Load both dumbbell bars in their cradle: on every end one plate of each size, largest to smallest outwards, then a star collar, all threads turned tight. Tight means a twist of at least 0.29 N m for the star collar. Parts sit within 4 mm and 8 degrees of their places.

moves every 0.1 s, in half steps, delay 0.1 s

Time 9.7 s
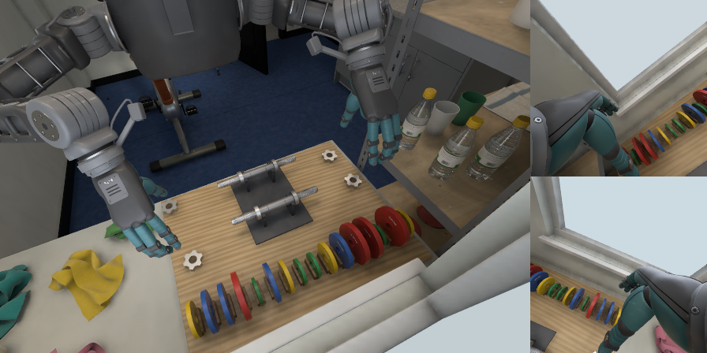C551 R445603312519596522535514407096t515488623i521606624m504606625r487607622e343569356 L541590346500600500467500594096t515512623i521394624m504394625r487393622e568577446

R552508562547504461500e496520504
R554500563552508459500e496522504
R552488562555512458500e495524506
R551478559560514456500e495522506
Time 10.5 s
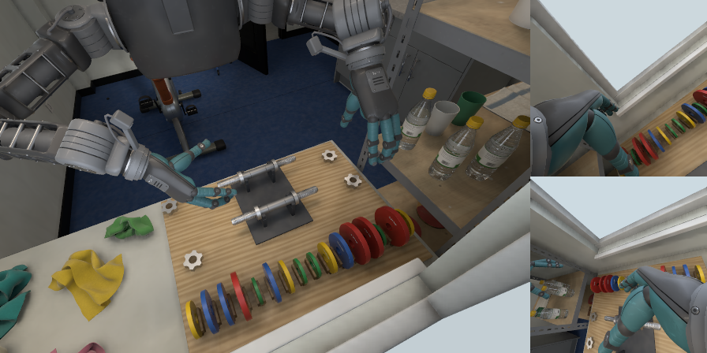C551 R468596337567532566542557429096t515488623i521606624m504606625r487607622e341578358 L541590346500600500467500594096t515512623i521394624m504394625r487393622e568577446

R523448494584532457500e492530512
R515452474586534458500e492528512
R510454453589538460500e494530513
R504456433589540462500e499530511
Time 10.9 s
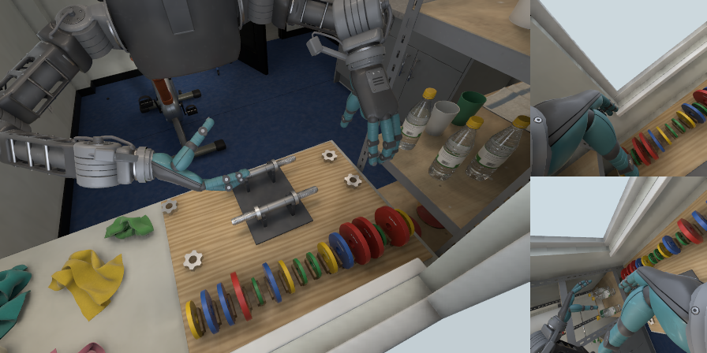C551 R474584336582474551550576459096t515488623i521606624m504606625r487607622e340583360 L541590346500600500467500594096t515512623i521394624m504394625r487393622e568577446

R501462418590544462500e504530509
R494472405590546462500e510530507
R488488400591548465500e513530506
R481514399591548470500
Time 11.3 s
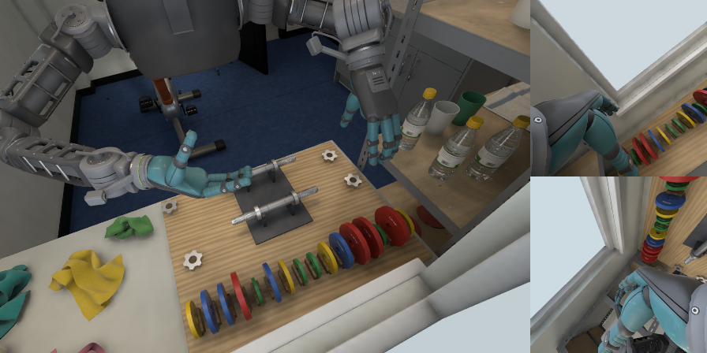C551 R474574318577436496563577492096t515488623i521606624m504606625r487607622e341589362 L541590346500600500467500594096t515512623i521394624m504394625r487393622e568577446

R476540405594546473500e515528505
R471562419594544478500e517528506
R472580435596540483500e517528506
R474592453596536488500e517528506
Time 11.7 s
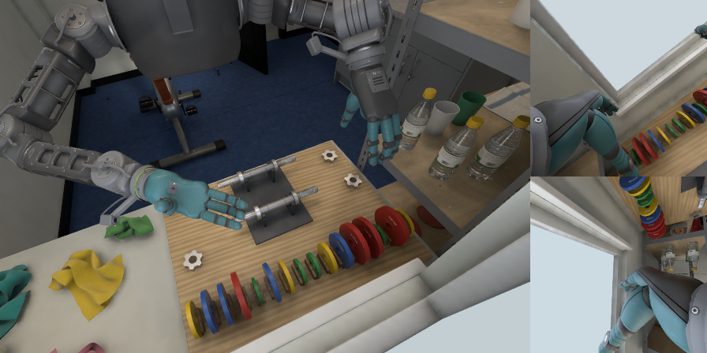C551 R469579298557444440576563512096t515488623i521606624m504606625r487607622e344595363 L541590346500600500467500594096t515512623i521394624m504394625r487393622e568577446

R476598472595534489500e520526505
R479598492591532492500e522524504
R485596513589528493500e522524504
R489588530585522496500e522524504
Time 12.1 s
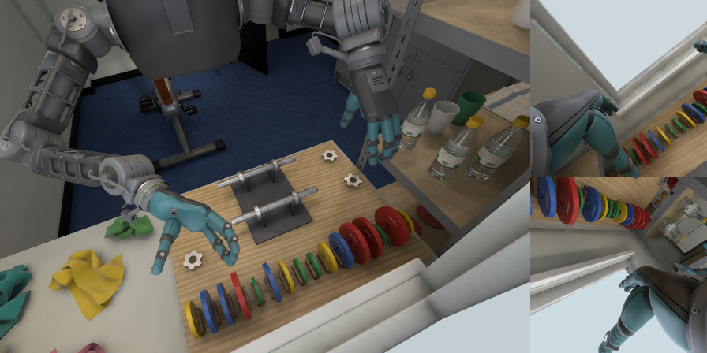C551 R463603288530500405587540528096t515488623i521606624m504606625r487607622e348600364 L541590346500600500467500594096t515512623i521394624m504394625r487393622e568577446

R493580546581518498500e521522506
R496566556576512500500e522520504
R497556564571510502500e520518505
R497546568566506502500e518516504
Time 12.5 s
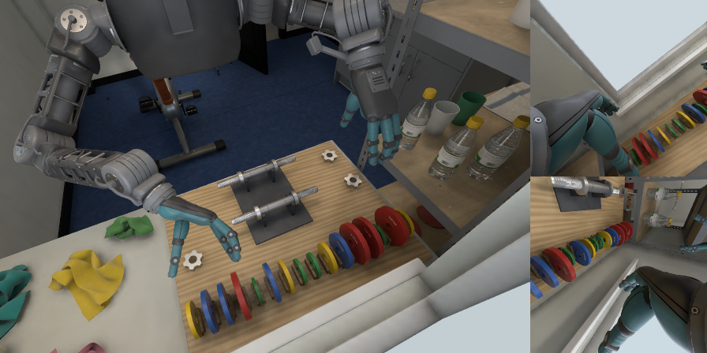C551 R460621297519553417592521534096t515488623i521606624m504606625r487607622e352605366 L541590346500600500467500594096t515512623i521394624m504394625r487393622e568577446

R497536568559502503500e515514505
R499526564552500504500e515514505
R500516558543500504500e513512504
R499512551537498503500e512510504
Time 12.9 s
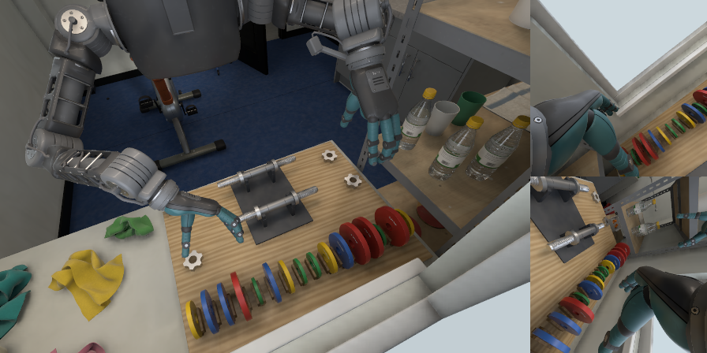C551 R460630312515582445593508537096t515488623i521606624m504606625r487607622e355608367 L541590346500600500467500594096t515512623i521394624m504394625r487393622e568577446

R497508541530498504500e510508503
R497504532523498503500
R500502522515498501500
R498500513509498500500
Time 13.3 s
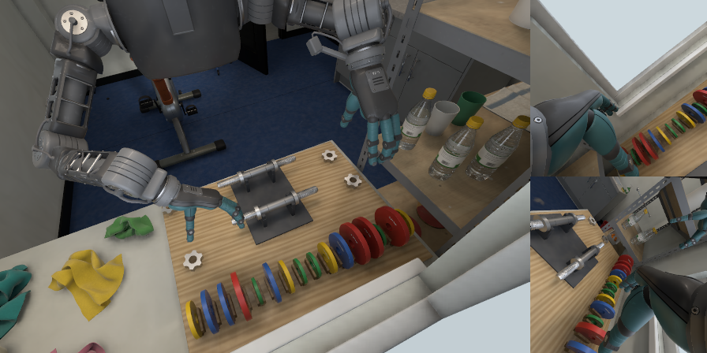C551 R459632322514593465592501539096t515488623i521606624m504606625r487607622e357610368 L541590346500600500467500594096t515512623i521394624m504394625r487393622e568577446

R500500504
R500500500
hold
hold
hold
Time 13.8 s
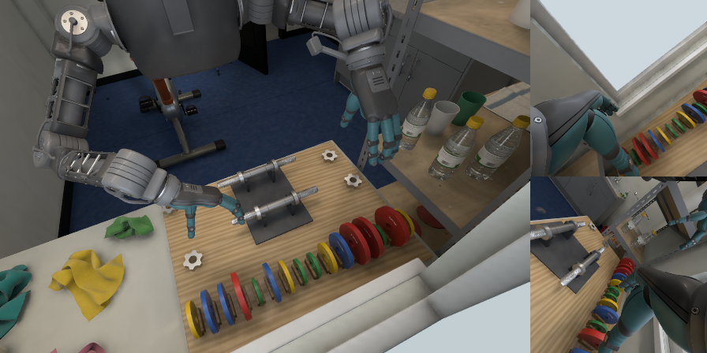C551 R459633323514594469592500540096t515488623i521606624m504606625r487607622e357610368 L541590346500600500467500594096t515512623i521394624m504394625r487393622e568577446

Lr500502501
Li501500500m501500500r500525500
Li502500500m502500500r501555484
Li502500500r502558458
Lr502536447
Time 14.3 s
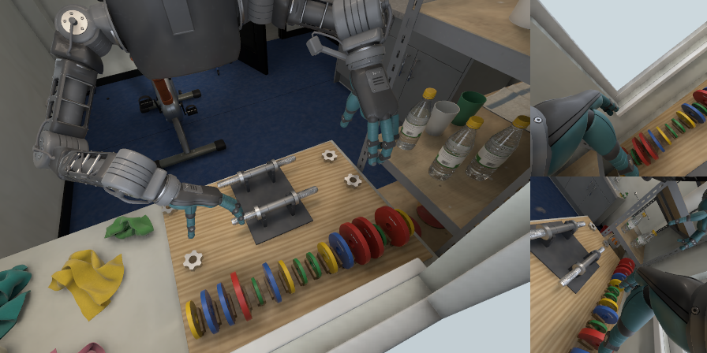C551 R459633323514594469592500540096t515488623i521606624m504606625r487607622e357610368 L541590346500600500467500594096t515512623i523395624m505394625r488438613e568577446

Lr501510466
Lr501501485
Lr501500495
hold
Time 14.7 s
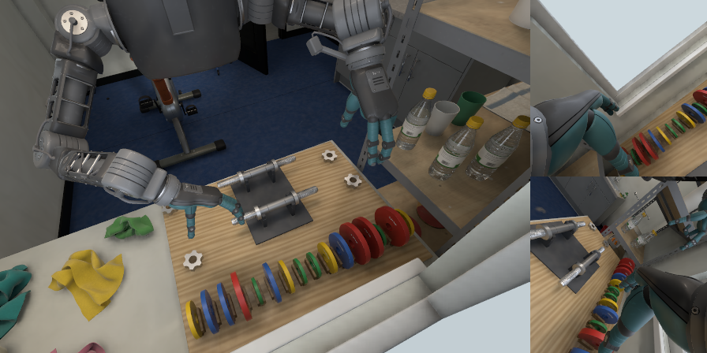C551 R459633323514594469592500540096t515488623i521606624m504606625r487607622e357610368 L541590346500600500467500594096t515512623i523394624m506394625r490459569e568577446

Rr500498500
Ri501500500m501500500r500475500
Ri502500500m502500500r501445484
Ri502500500r502442458
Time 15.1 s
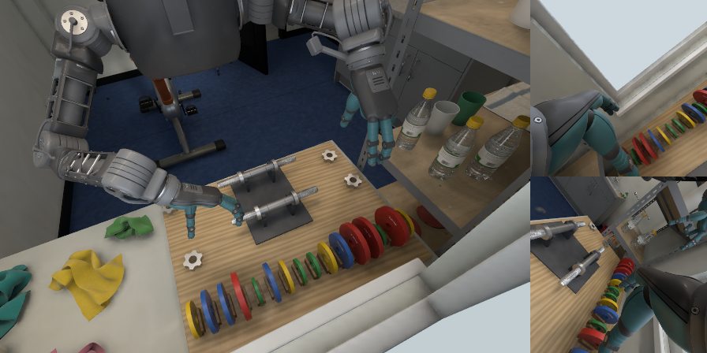C551 R459633323514594469592500540096t515488623i522605624m505606625r487589622e357610368 L541590346500600500467500594096t515512623i523394624m506394625r490459566e568577446

Rr502464447
Rr501490466
Rr501499486
Rr501500495
